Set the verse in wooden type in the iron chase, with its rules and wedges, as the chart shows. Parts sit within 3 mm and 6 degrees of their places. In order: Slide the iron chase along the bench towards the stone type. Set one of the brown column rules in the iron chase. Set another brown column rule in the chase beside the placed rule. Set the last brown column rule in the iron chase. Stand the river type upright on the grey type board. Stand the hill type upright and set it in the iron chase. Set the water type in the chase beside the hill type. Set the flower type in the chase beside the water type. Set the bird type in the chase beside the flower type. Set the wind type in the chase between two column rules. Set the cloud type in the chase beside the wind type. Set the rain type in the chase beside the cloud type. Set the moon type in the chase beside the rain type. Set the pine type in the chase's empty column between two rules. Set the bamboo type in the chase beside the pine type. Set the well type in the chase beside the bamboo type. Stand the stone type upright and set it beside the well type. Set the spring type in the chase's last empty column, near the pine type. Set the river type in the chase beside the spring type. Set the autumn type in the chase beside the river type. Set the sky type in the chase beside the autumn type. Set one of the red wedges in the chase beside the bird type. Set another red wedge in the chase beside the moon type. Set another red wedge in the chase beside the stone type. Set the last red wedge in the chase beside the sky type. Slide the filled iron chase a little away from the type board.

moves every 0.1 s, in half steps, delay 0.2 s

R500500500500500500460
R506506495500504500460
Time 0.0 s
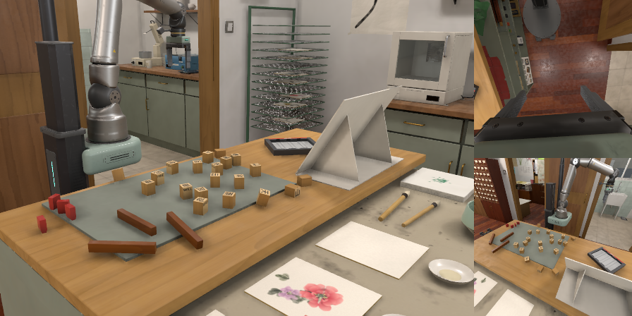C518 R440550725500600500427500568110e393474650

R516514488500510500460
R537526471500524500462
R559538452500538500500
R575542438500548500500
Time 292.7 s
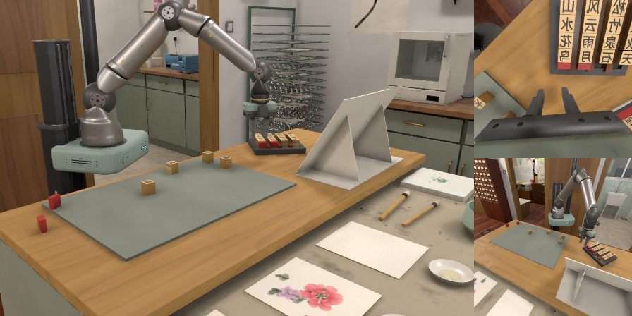C518 R522602616501600500596499527035e447498631

R411500420500480500500
R413500420500480502500
R413500420498482502500
R411500420498482500500
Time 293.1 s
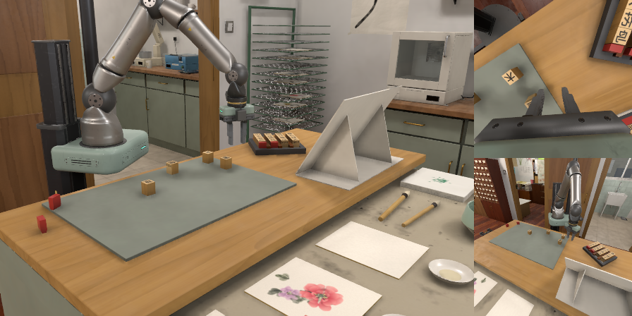C518 R502602598501600500591499541035e436488622

R411500420500482500500
R413500420500482502500
R412500422500480502500
R412500422500480502500
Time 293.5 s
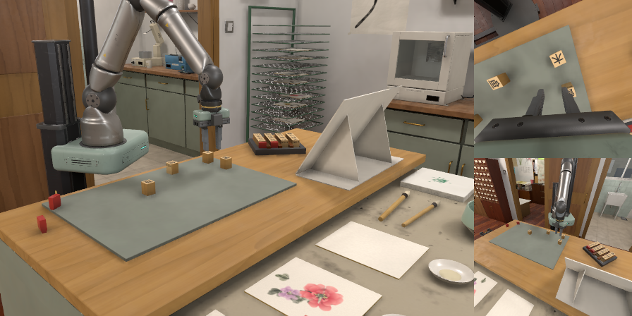C518 R482602581501600500584499554035e425482614

R413500420500482500500
R413500420500482500500
R412500422500480502500
R412500422498480502500
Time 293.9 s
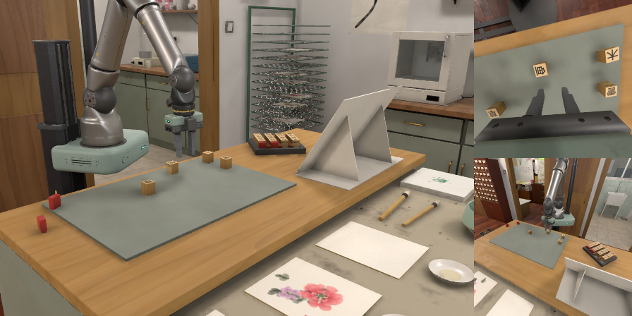C518 R462602563501600500575499566035e416479607

R413500420498482500500
R411500420500482500500
R413500420500480502500
R413500420500480502500
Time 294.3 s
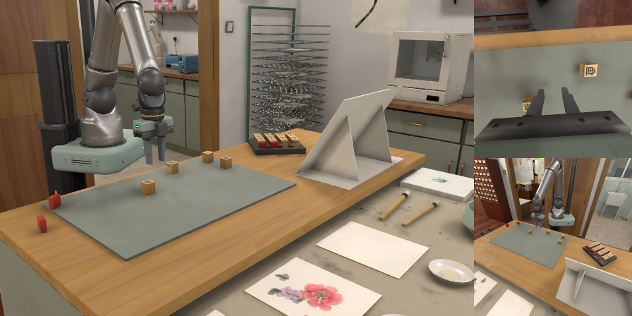C518 R442602546501600500565500576035e410478601

R413500420500480500500
R412500422500480500500
R410500422498480502500
R413500420498482500500
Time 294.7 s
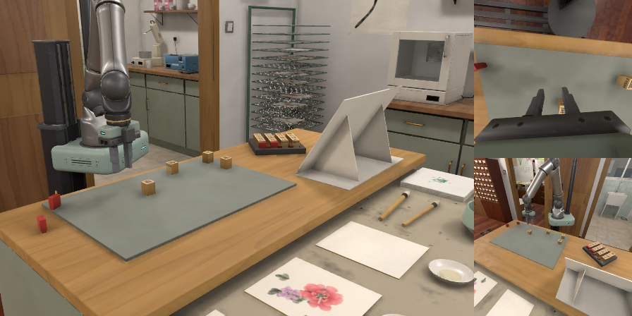C518 R422602529501600501552499585035e406480592

R413500420500482500500
R414500422500482502500
R424500431498482502500
R437502444498486500500
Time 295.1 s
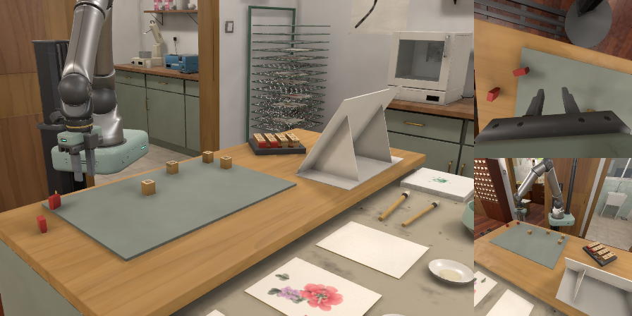C518 R402602511500600501540499592035e401483581

R459508464500492500500
R481512482500496500500
R495508492
R496504496
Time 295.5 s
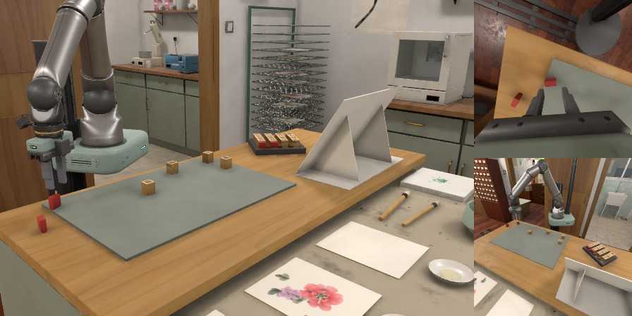C518 R389604501500600501531499595035e397488571

hold
hold
hold
R500516500500500500507
R498532500500502500500
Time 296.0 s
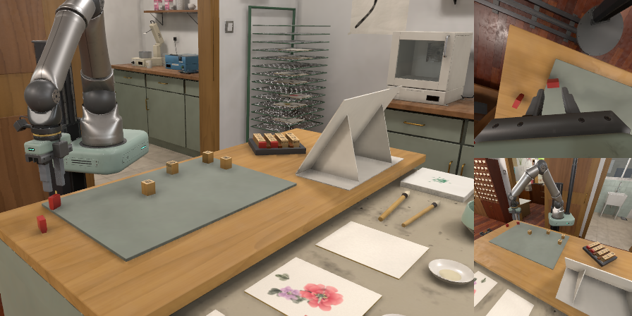C518 R389604500500600500531500595035e396488570

R498538500e512516481
R498532500
R500518500
hold
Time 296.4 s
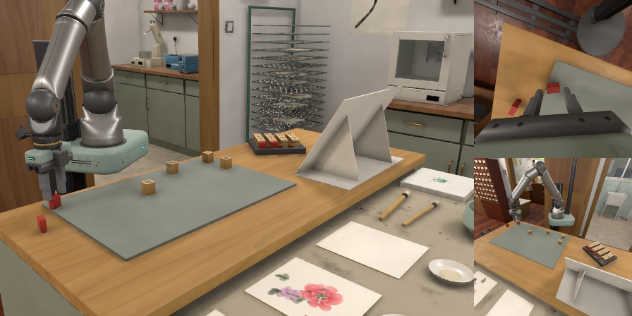C518 R388611500500600500532500595042e397491567

hold
R502500500
R502500500500500500460
R500500500500500500460
R500500500500500500460
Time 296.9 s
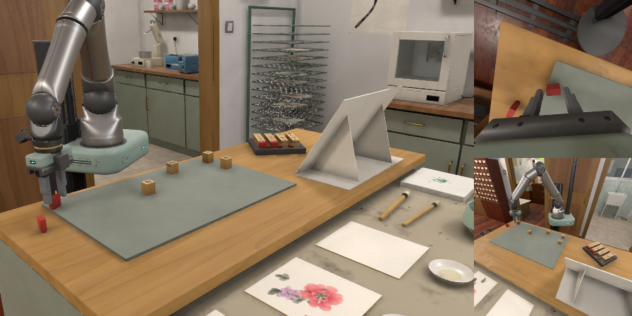C518 R389612500500600500532500595042e398492566

R500500500500500500490
R500500500500500500490
R500500500500500500490
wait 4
R500482500
R500462500
R500440502
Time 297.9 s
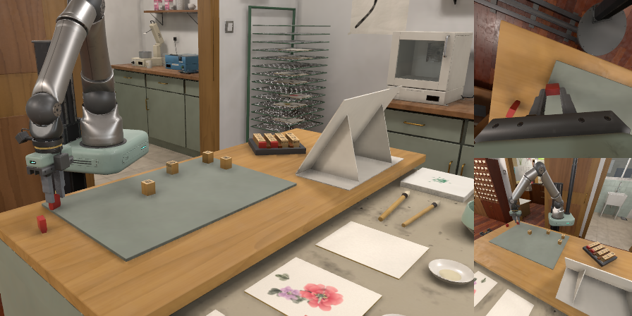C518 R389612500500600500532500595027e398492566

R504428504
R519444516500504500500
R537470531502508500500
R560488551502512500500
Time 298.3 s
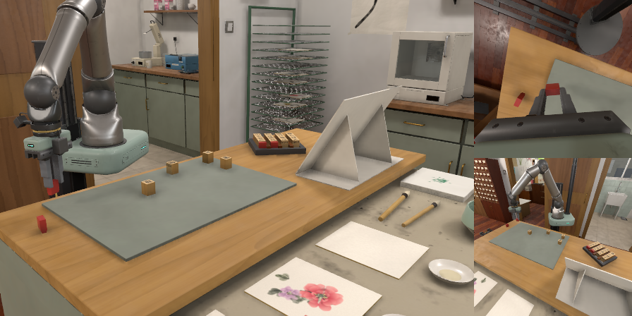C518 R389599501500600500532500595027e397486575

R577496565502516500500
R584500571502516498500
R588500576504518498500
R590500576504518498500
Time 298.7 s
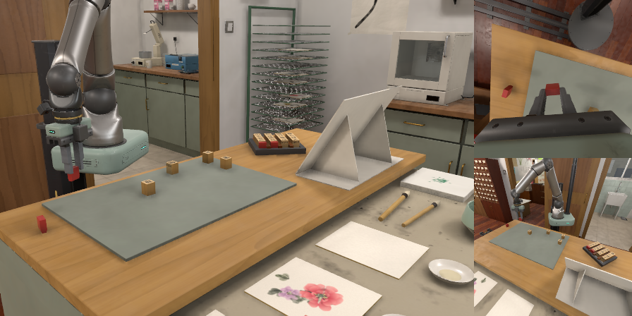C518 R402596511500600500540499592027e400482582

R590500576502518498500
R588500576502518498500
R588500576502518498500
R590500576502516498500
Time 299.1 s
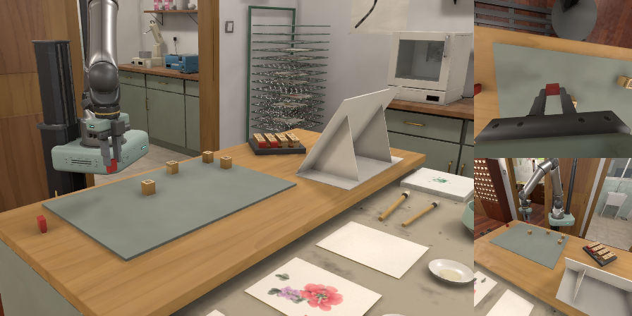C518 R422596527501600502553497585027e403479593

R590500574502516498500
R588500576504518498500
R590500576504518498500
R590500574502518498500
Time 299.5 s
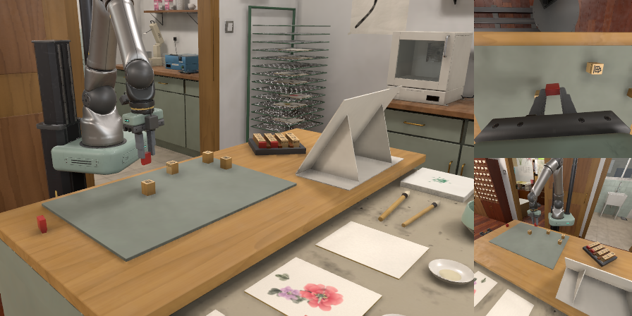C518 R442596544503600503563496577027e406477601

R590500574502518496500
R588500574502518496500
R588500576502518498500
R590500576502518498500
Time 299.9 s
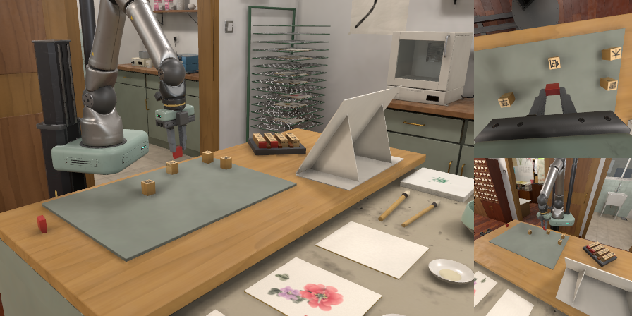C518 R462596561505600504573494568027e411478605

R590500574500518498500
R588498574500518496500
R588500576502518496500
R590500576502518498500
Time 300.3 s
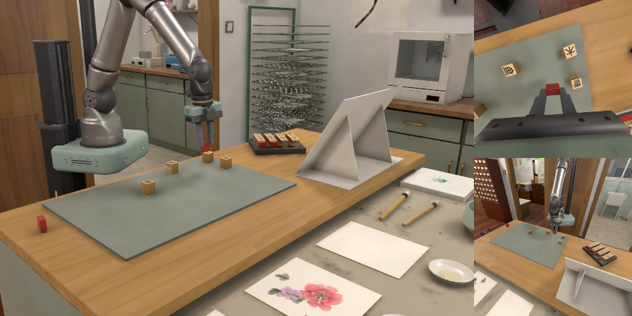C518 R483596577506600504582492557027e419480610

R590500574502518498500
R590500574500518496500
R588500574500516496500
R588500574502516496500
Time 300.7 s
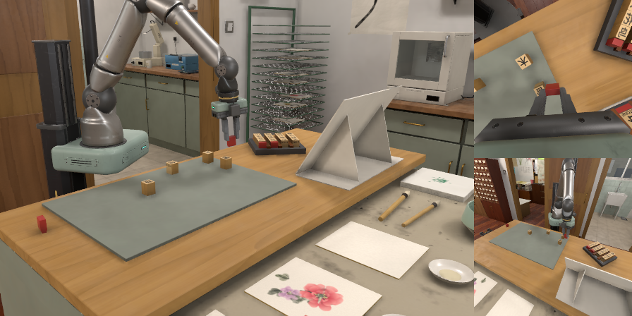C518 R503596594508600504589491544027e429484615

R588500574502518496500
R590500574500518498500
R590500574500518498500
R588500574500518496500
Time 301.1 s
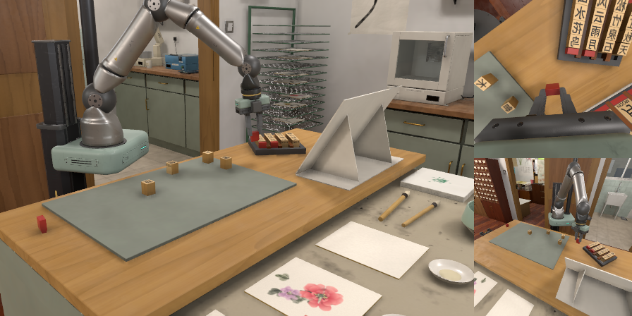C518 R523596610511599504594488532027e440491623

R582500569500516496500
R569502558500512496500
R551506541500510498500
R528520523502506498500
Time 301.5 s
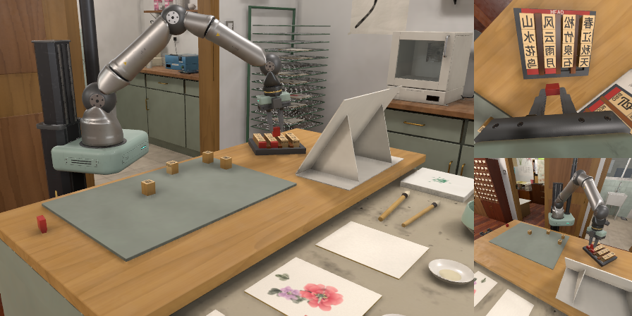C518 R543596626513599502597487519027e452503631

R511536509
R504536500
R500526500
R500516500
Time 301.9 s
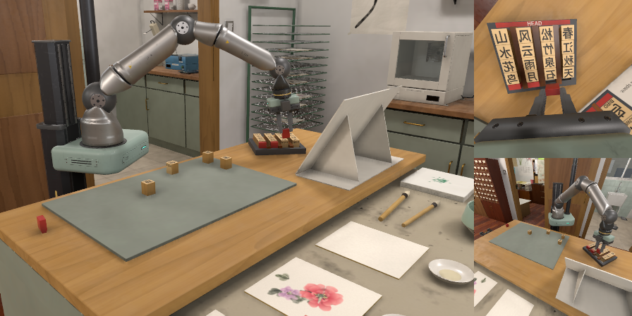C518 R550601632514599502598486514027e458510634

hold
R500502500
hold
hold
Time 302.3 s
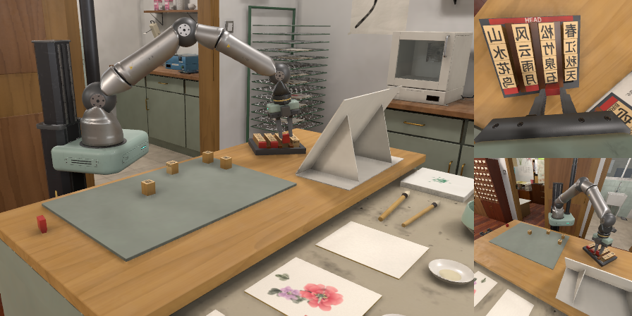C518 R551605632514599502598486514027e459511634

hold
R500502500
R498506502
R498510502498502500500
R498508502498502504500
R498506502499500508500
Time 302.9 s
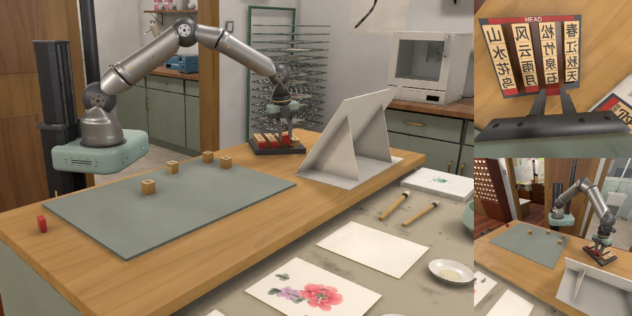C518 R550606632514599502598486514027e459511634

R500504500499500512500
R502506500497500516500
R504508502496500518500
R502508500499500512500
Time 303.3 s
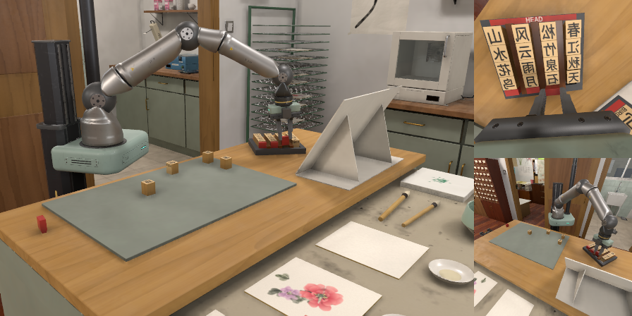C518 R550607633507600501599493514027e461514635

R500510500
R500510500
R500512500
R502512500
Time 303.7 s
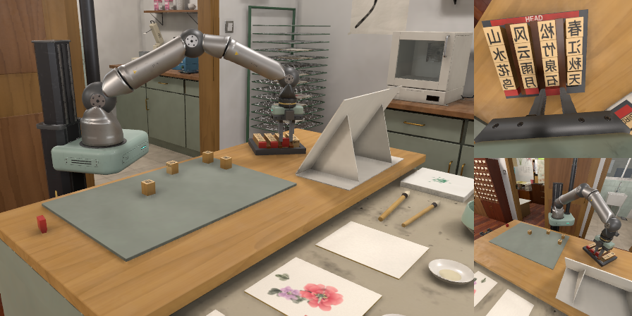C518 R551609633500600500599500514027e465521635

R500512500
R500508500
hold
hold
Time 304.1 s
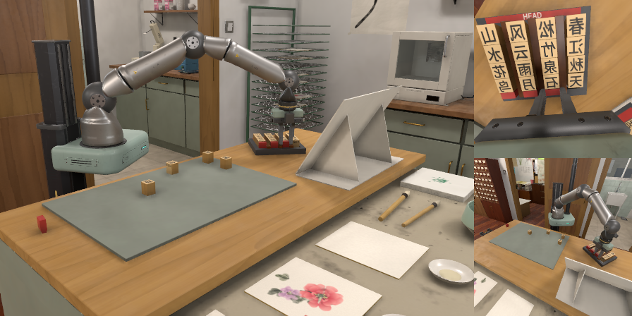C518 R551611633500600500599500514027e466522635

R500500500500500500510
R500500500500500500508
hold
hold
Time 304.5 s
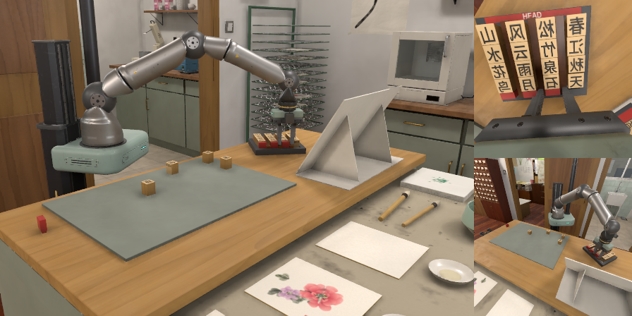C518 R551612633500600500599500514037e466522635

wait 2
R500482500
R498464498
R489456489500496500500
R476464476500490500500
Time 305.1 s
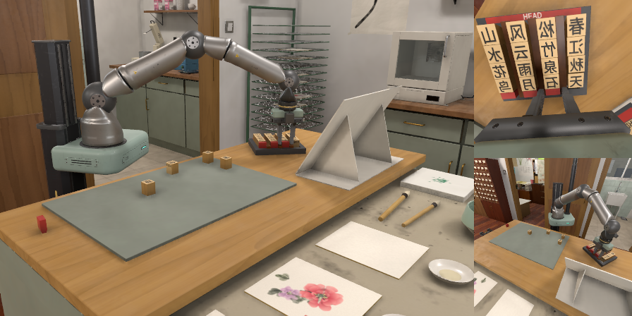C518 R551610633500600500599500514035e465521635

R456478454500482500500
R437492434500476500500
R424498421500472500500
R421500417500470500500
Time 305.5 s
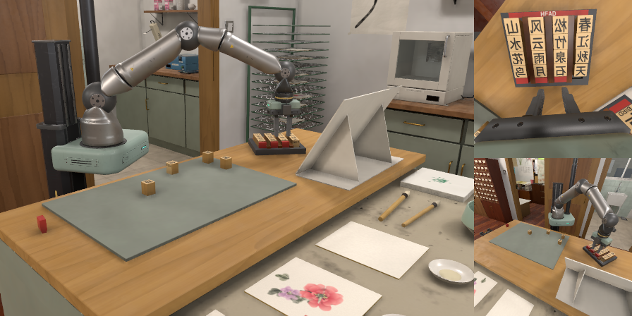C518 R545603627500600500598500522035e460512632

R419500417500470500500
R417500415500468502500
R419500417498468502500
R419500415498470500500
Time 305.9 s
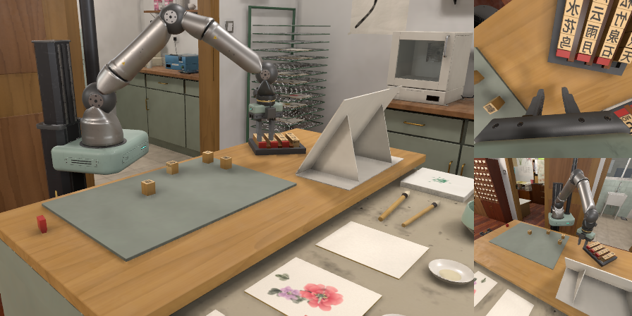C518 R527602609501600500590499543035e449499623

R419500415500470500500
R419500415500468502500
R419500417500468502500
R417500415500468500500
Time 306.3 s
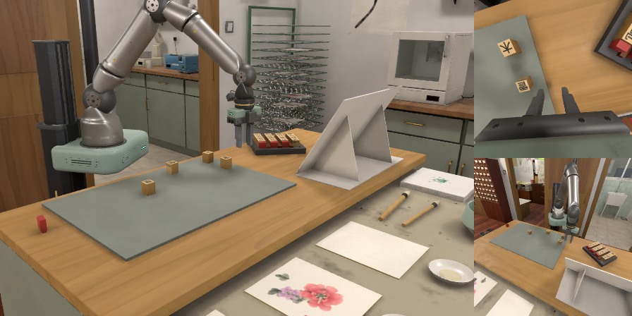C518 R509602591501600500577499563035e439490614

R419500415500470500500
R419500417500470502500
R419500415500468502500
R419500415500468500500
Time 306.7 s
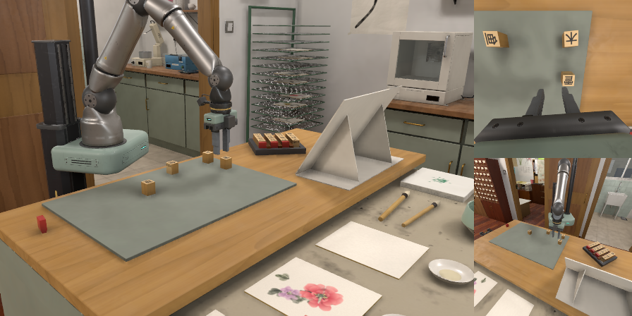C518 R490603572501600500560499580035e428485605

R419500415500468500500
R417500417498468502500
R419500415498468502500
R419498415500470500500
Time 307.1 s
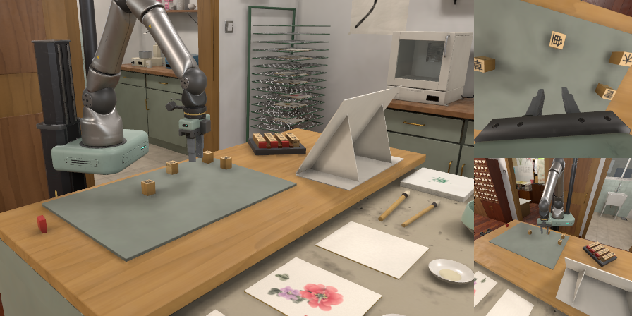C518 R471602553501600501538499592035e420483597

R419500415500470500500
R419500415500468500500
R419500415500468500500
R417500417498468500500
